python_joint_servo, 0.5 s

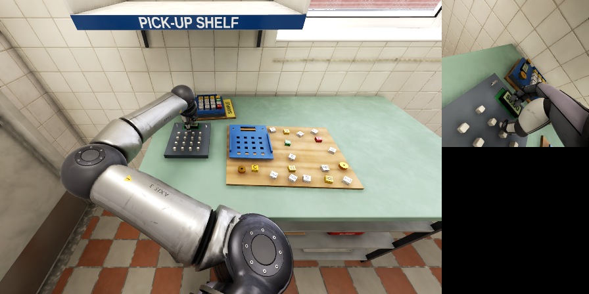R joints 105 -6 -86 99 93 -53 -31, 409 -531 43, 1 0 -100, 39 -92 0, 38, tips 13 14 104, 20 64 105, 5 64 104, -8 34 56. Torso joints 588. Base. Head -67 45. Camera 79 -72 464, 28 -66 -70, -92 -39 0
arm.servo_j([1.840, -0.108, -1.499, 1.726, 1.632, -0.918, -0.542])
arm.gripper.move(0.038)
arm.move_thumb(0.013, 0.014, 0.104)
arm.move_index(0.020, 0.064, 0.105)
arm.move_middle(0.005, 0.064, 0.104)
arm.move_ring(-0.008, 0.034, 0.056)
torso.move(0.588)
base.move(0.000, 0.000, 0.000)
head.move(-1.168, 0.778)

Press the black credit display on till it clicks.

arm.servo_j([1.859, -0.100, -1.514, 1.707, 1.593, -0.929, -0.528])
arm.gripper.move(0.039)
arm.move_thumb(0.013, 0.013, 0.104)
arm.move_index(0.019, 0.066, 0.107)
arm.move_middle(0.007, 0.066, 0.107)
arm.move_ring(-0.009, 0.034, 0.056)
torso.move(0.587)
